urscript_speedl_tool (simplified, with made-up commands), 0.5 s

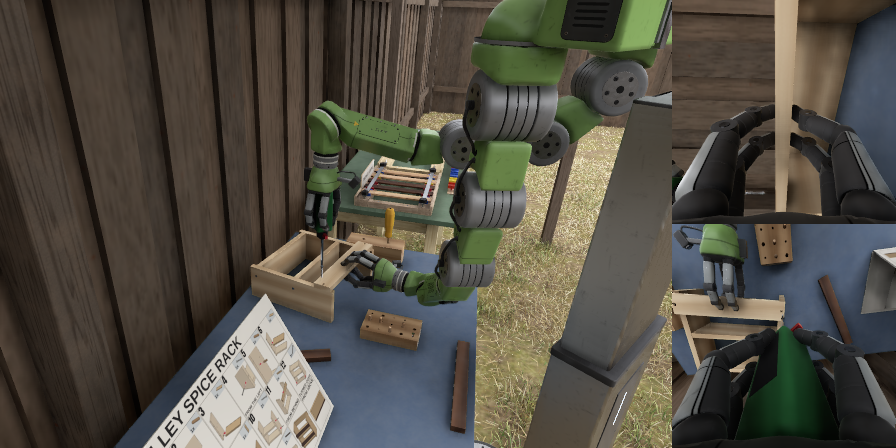R -20 492 1028, -3 100 -2, -38 -3 -93, 18, tips 20 -16 144, 18 18 145, -18 18 146, -18 -18 145. L 54 683 1141, -88 1 48, 1 100 0, 8, tips 18 11 146, 18 -13 146, -18 -13 146, -18 10 145. Base. Camera 790, 1 43 90, 100 -3 0

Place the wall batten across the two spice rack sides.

right: speedl(in_tool([0.001, 0.000, 0.000, 0.00, 0.00, 0.00]), a=5)
right: rq_move(249)
right: set_thumb([0.000, 0.000, 0.000])
right: set_index([0.000, 0.000, 0.000])
right: set_middle([0.000, 0.000, 0.000])
right: set_ring([0.000, 0.000, 0.000])
left: speedl(in_tool([-0.002, 0.018, 0.000, -0.01, 0.00, 0.00]), a=5)
left: rq_move(255)
left: set_thumb([0.000, 0.000, 0.000])
left: set_index([0.000, 0.000, 0.000])
left: set_middle([0.000, 0.000, 0.000])
left: set_ring([0.000, 0.000, 0.000])
set_base([0.000, 0.000, 0.000])
